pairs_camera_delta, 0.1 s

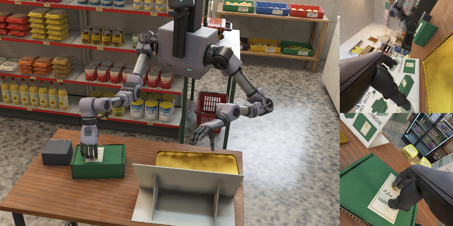R -352 182 1678, -6 78 63, 12 63 -77, 37, tips 15 19 125, 23 70 125, 5 73 125, -13 74 122, -34 75 110. L 150 148 1647, -24 96 -16, 85 29 45, 96, tips 15 12 123, 26 -105 124, 5 -106 125, -16 -106 122, -40 -102 103. Base. Camera 1137, 4 -86 -52

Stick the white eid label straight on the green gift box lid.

R: position x=+4 y=+15 z=-17 rotation rx=+0.0 ry=+0.0 rz=+0.1 grip=+7 thumb thumb_x=+0 thumb_y=+0 thumb_z=+0 index index_x=+1 index_y=+11 index_z=+2 middle middle_x=+0 middle_y=+3 middle_z=+2 ring ring_x=+0 ring_y=+0 ring_z=+0 little little_x=+0 little_y=+0 little_z=+0 | L: position x=+1 y=+0 z=+0 rotation rx=+0.0 ry=+0.0 rz=+0.0 thumb thumb_x=+0 thumb_y=+0 thumb_z=+0 | base forward=+0 left=+0 turn_left=+0.0
